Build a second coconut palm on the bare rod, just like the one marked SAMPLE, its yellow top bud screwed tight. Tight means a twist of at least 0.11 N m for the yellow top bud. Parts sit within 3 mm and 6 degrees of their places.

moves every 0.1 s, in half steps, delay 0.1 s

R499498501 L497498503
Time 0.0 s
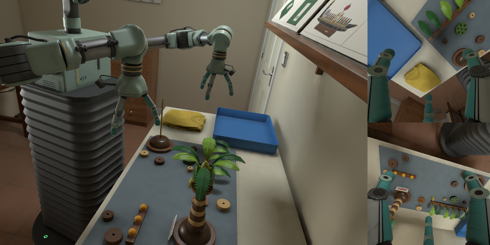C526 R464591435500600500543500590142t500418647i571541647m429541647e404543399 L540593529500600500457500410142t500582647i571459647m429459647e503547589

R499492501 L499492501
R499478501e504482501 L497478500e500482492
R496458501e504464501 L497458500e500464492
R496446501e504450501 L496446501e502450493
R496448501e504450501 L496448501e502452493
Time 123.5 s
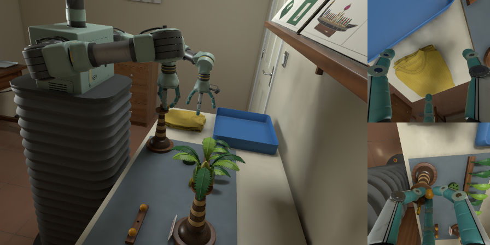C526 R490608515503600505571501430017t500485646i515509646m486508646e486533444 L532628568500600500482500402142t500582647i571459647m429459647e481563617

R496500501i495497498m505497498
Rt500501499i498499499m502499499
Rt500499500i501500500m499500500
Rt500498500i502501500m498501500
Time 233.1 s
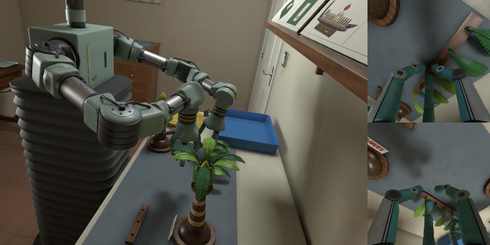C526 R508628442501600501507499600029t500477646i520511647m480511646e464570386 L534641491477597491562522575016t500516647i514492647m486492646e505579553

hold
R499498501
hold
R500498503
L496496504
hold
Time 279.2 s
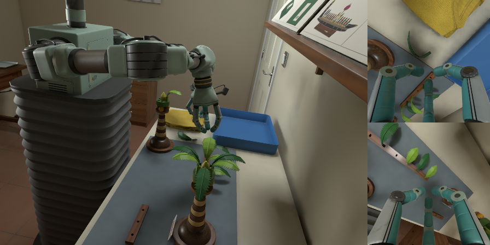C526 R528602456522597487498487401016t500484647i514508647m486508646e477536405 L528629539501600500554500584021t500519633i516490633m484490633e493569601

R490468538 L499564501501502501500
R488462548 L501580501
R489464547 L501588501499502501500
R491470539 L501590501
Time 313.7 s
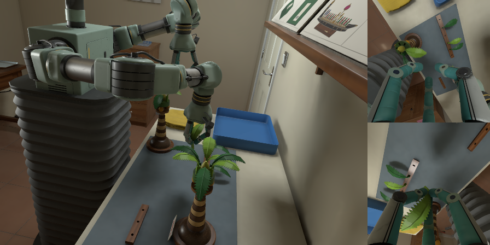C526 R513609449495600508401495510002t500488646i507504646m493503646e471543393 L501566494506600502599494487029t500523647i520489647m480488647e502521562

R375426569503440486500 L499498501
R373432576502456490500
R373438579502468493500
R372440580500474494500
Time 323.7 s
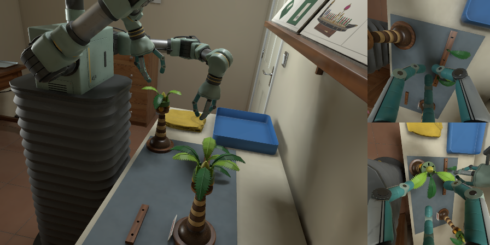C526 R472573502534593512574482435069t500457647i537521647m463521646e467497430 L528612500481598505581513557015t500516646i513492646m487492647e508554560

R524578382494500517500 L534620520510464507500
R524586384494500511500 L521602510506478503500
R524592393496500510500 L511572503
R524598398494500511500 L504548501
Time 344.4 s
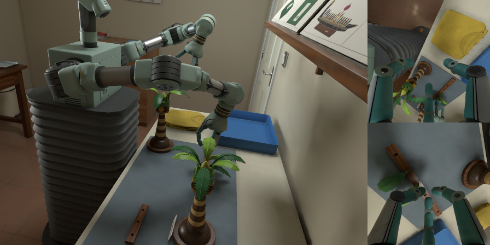C526 R532633478473596506469485594015t500484646i513508646m486507646e487554444 L507583566467594497564525573069t500543646i537479647m463479646e491549625

R496534499e501548507 L496534499e500540494
L496518499
hold
hold
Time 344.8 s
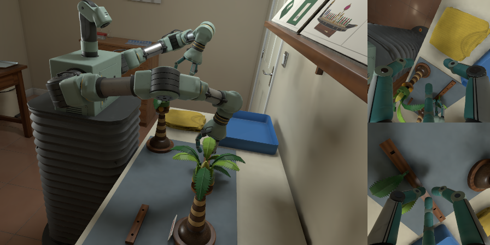C526 R532641478473596506469485594015t500484646i513508646m486507646e487562444 L507590566467594497564525573069t500543646i537479647m463479646e490556625

hold
hold
hold
R500512492503500500500
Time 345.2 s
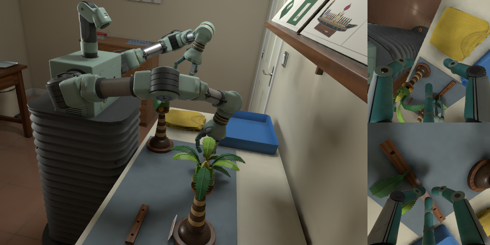C526 R532640478473596506469485594015t500484646i513508646m486507646e487562444 L507590566467594497564525573069t500543646i537479647m463479646e490556625

R502524484506500500500
R504530484506500500500
R506528489
R509520494
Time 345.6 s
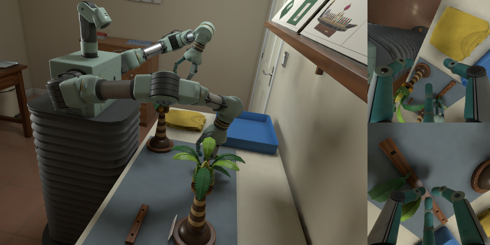C526 R533644476473596508469483593015t500484646i513508646m486507646e487565443 L507590566467594497564525573069t500543646i537479647m463479646e490556625

R510516496
R511512497
R514510497
R516508496e511536520
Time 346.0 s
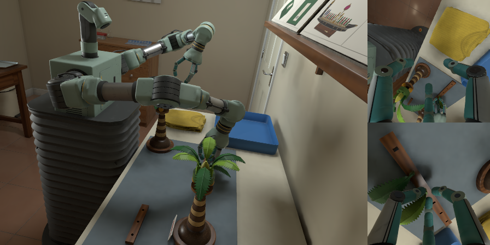C526 R535647475473596509468483593016t500484646i513508646m486508646e488568444 L507590566467594497564525573069t500543646i537479647m463479646e490556625

R517504495t500504500i497498500m503498500e508536520
Rm504498500
R499500499t500504500i496498500m504498500
R490496498t500504500i496498500m504498500
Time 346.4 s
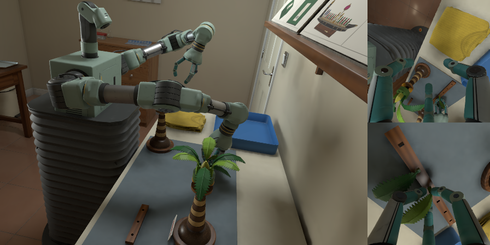C526 R538649475473596509469483593010t500487646i512507647m489506647e489573447 L507590566467594497564525573069t500543646i537479647m463479646e490556625

R487496498t500504500m504498500
Rt500505500i496497500m504498500
Rt500501499i498498498m502499498
R494498500t500502498i495497497m505497497
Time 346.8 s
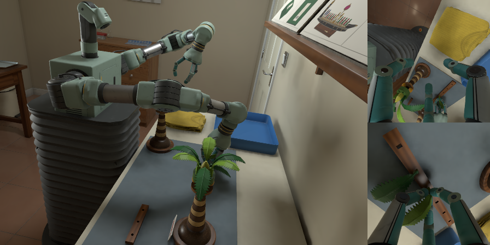C526 R537648475473596509468483593004t500491647i509506647m491505647e489572446 L507590566467594497564525573069t500543646i537479647m463479646e490556625

Ri496497497m504498497
R494494500
R493490498t500501500i496498498
R494486497i496499498m503499499
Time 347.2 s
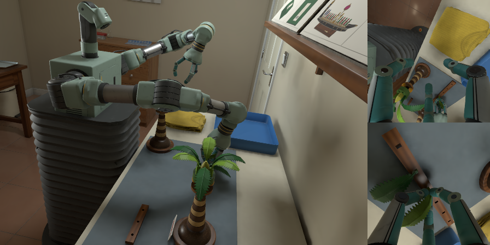C526 R537648475473596509468483593002t500491645i509505646m492504646e489572445 L507590566467594497564525573069t500543646i537479647m463479646e490556625

R494484497
R497480497
R496478499
R497474497
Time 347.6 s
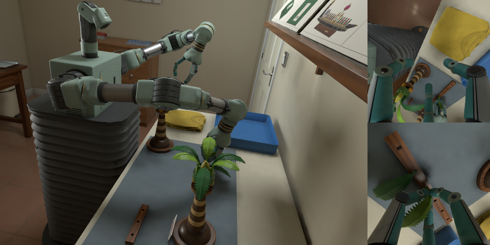C526 R537645475473596509468483593002t500491646i508505646m492504646e489570445 L507590566467594497564525573069t500543646i537479647m463479646e490556625

R496474499
R496480499
hold
R496496499
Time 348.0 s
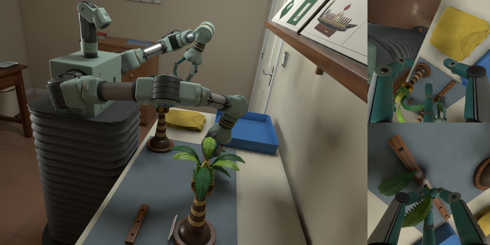C526 R537642475473596509469483593002t500491646i508505646m492504646e488567445 L507590566467594497564525573069t500543646i537479647m463479646e490556625

hold
hold
R490474510501490499500
R484446524500478497500
R477406542499462493500
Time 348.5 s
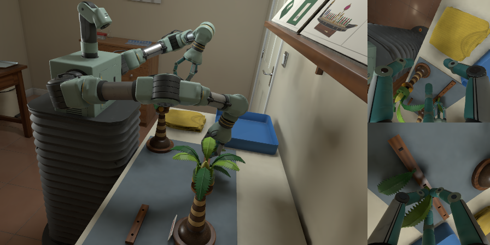C526 R536640476473596508466483592002t500491646i508505646m492504646e488567445 L507590566467594497564525573069t500543646i537479647m463479646e490556625

R472384555499450493500
R468368562499444493500
R467366566497442494500m503500498
R464366566496440496500
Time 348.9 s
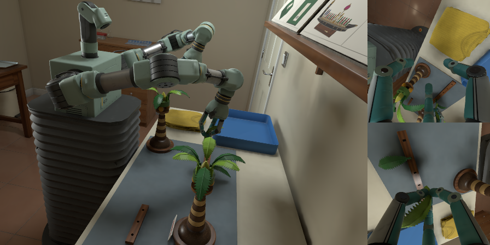C526 R532620485476597500439486578002t500491646i508505646m492504646e485553450 L506590566467594497564525573069t500543646i537479647m463479646e490556625

R458368566496438499500m503500499
R450372569494436500500
R440378573494434503500
R427388577493432504500
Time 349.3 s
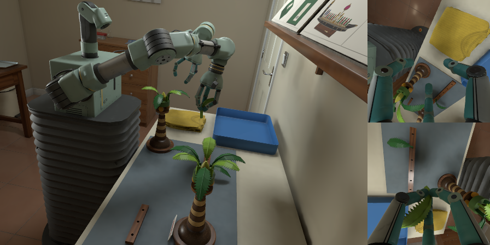C526 R525597497480597488414489550002t500491646i508505646m492504646e479537462 L507590566467594497564525573069t500543646i537479647m463479646e490556625

R417398578491430506500
R401414579491428508500
R389432578491428511500
R383448575490432513500
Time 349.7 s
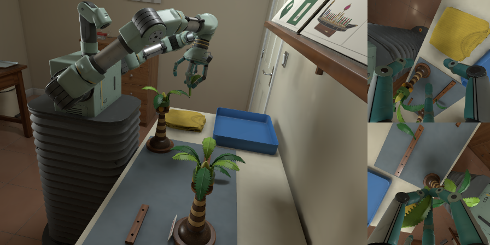C526 R511579511485596475401487509002t500491646i508505646m492504646e469524475 L507590566467594497564525573069t500543646i537479647m463479646e490556624

R385462568490438513500
R402478554491448511500
R422498537494460511500
R450526515497476508500
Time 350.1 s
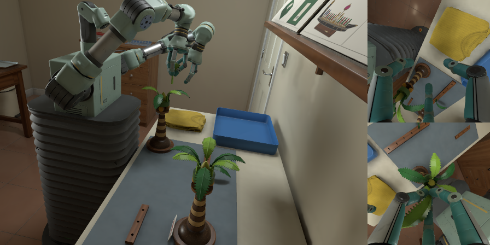C526 R492573523490593465406480474002t500491646i508505646m492504646e459516484 L506590566467594497564525573069t500543646i537479647m463479646e491556624

R473552495
R487564484500496503500
R492566483i496499498
R495554486500500500500
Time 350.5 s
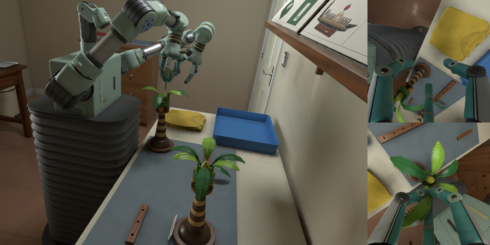C526 R487582523490592463409476467002t500491646i508505646m492504646e460517483 L507590566467594497564525573069t500543646i537479647m463479646e491556624

R494540491
R496522496
Rm504501499
hold
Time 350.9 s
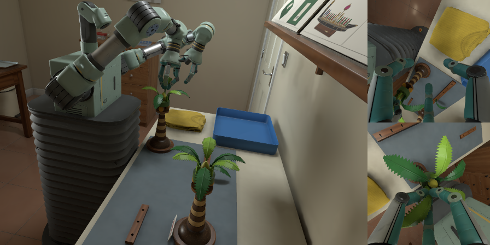C526 R487589522490592463409476467002t500491646i508505646m492504646e464520481 L507590566467594497564525573069t500543646i537479647m463479646e491556624

hold
hold
R494498494501500499500
R494500491503502497500
hold
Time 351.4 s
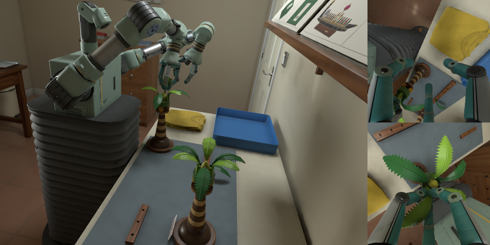C526 R487589521490592463409476467002t500491646i508505646m492505646e465520480 L507590566467594497564525573069t500543646i537479647m463479646e491556624

R496500496
R496500499
R496500499
Rm503500499
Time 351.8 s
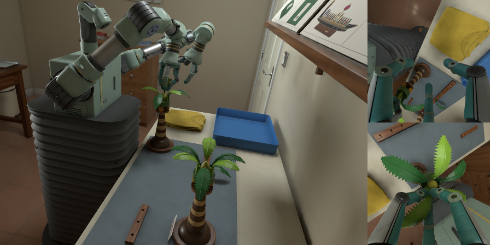C526 R486590521490593464408478467002t500491646i508505646m492505646e465520479 L507590566467594497564525573069t500543646i537479647m463479646e491556624

hold
hold
R499500499499500501500
R497502500496502501500i495499498
R499504501
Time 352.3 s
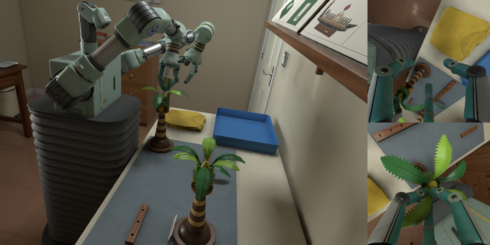C526 R486590521490592463408477468002t500491646i508505646m492505646e465520479 L507590566467594497564525573069t500543646i537479647m463479646e491556624

R497504500
R499504499
R497504497
R497502497
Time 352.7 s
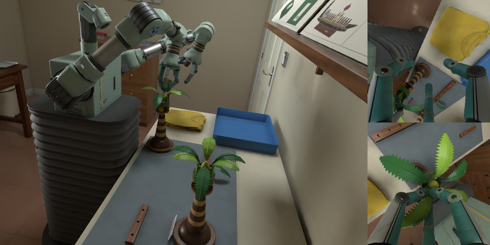C526 R487591521489592462408476469002t500491646i508505646m492505646e465521480 L507590566467594497564525573069t500543646i537479647m463479646e491556624

hold
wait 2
R496500499500498500500
R496502496
R496504496503498500500
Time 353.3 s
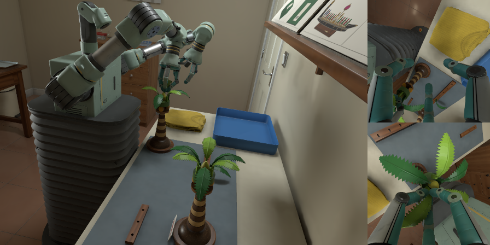C526 R487592521489592462408476469002t500491646i508505646m492505646e466521480 L507590566467594497564525573069t500543646i537479647m463479646e491556624

R496506496
R496508496503500500500
R497506497503500500500
R497504497t500501499i497498498m503498498
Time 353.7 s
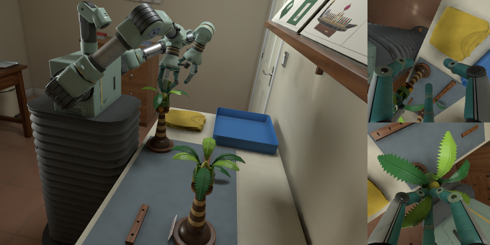C526 R486593521490592463408477467002t500491646i508505646m492505646e466522479 L507590566467594497564525573069t500543646i537479647m463479646e491556624

hold
Rt500499500i498499499m502499499
Rt500498501i501500500m499501500
Rt500497501i502501501m498502501
